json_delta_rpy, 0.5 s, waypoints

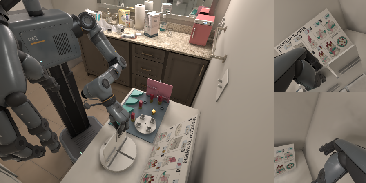R 702 -169 578, -3 23 -97, 86 -49 -14, 96, tips 17 -13 122, 29 106 123, 6 107 125, -18 107 121. L 599 35 190, 7 -7 -99, -96 -27 -5, 0, tips 17 -37 123, 24 -53 125, 6 -52 124, -14 -42 56. Camera 910 -172 769, -52 52 -68, 69 72 3

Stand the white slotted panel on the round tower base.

{"right": {"position": {"x": -0.5, "y": 0.4, "z": 0.3}}, "left": {"position": {"x": 0.2, "y": 3.6, "z": -18.7}, "rotation": {"roll": 0.5, "pitch": -1.5, "yaw": 0.0}, "thumb": {"thumb_x": 5.8, "thumb_y": -34.0, "thumb_z": -17.6}, "index": {"index_x": -2.0, "index_y": 19.4, "index_z": -9.3}, "middle": {"middle_x": 0.0, "middle_y": 17.6, "middle_z": -10.9}, "ring": {"ring_x": 0.1, "ring_y": 0.0, "ring_z": -0.1}}}
